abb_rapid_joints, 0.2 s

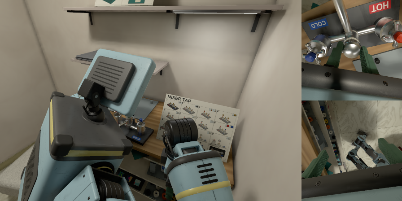R joints 157 72 -82 135 -52 110 -59, 299 -301 218, 0 0 -100, -77 -63 0, 110. L joints 134 55 -77 133 -69 101 83, 357 214 144, 0 0 -100, -2 100 0, 37. Torso joints 336. Base. Camera 80 -499 687, 46 73 -51, 85 -52 1
T_ROB_R: MoveAbsJ [156.5,72.1,-82.4,134.7,-52.1,109.6,-59.1], vmax, fine, tool0;
T_ROB_R: g_MoveTo 110.0;
T_ROB_L: MoveAbsJ [134.2,54.6,-77.3,133.2,-68.6,101.2,82.6], vmax, fine, tool0;
T_ROB_L: g_MoveTo 37.5;
Set_torso [336.3];
Set_base [0.0,0.0,0.0];

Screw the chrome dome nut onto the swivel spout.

T_ROB_L: MoveAbsJ [132.2,54.3,-75.4,133.4,-69.2,102.2,54.9], vmax, fine, tool0;
T_ROB_L: g_MoveTo 31.5;
